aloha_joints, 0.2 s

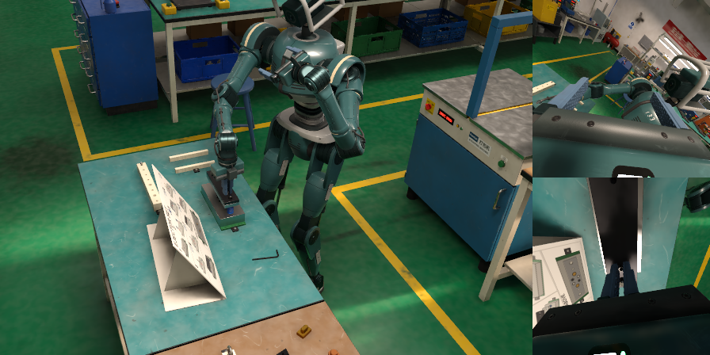R joints 66 -14 -66 43 53 -91 156, 524 90 124, 1 0 -100, -97 26 0, 9. L joints 65 39 -10 98 -44 87 -2, 375 162 608, -20 -97 -11, -90 14 41, 110. Torso joints 477. Base. Camera 1634 1284 1367, -60 -54 -59, -69 72 4
[1.141, 0.681, -0.181, 1.714, -0.764, 1.526, -0.033, 1.00, 1.151, -0.249, -1.160, 0.743, 0.919, -1.585, 2.728, 0.08, 0.477, 0.000, 0.000, 0.000]

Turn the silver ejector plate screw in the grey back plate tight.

[1.143, 0.681, -0.182, 1.712, -0.763, 1.526, -0.033, 1.00, 1.155, -0.255, -1.162, 0.733, 0.922, -1.582, 2.857, 0.17, 0.477, 0.000, 0.000, 0.000]
